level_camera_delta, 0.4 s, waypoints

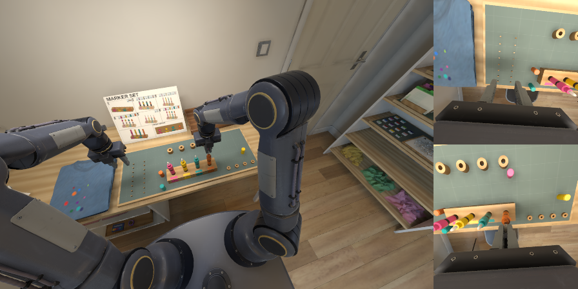R -40 568 404, 0 100 0, 96 0 29, 6. L -422 558 321, 1 100 0, 96 -1 29, 40. Base. Camera 758, 0 79 61, 100 0 0

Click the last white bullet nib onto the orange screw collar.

R499512500500500500494 L500500500 B500500500
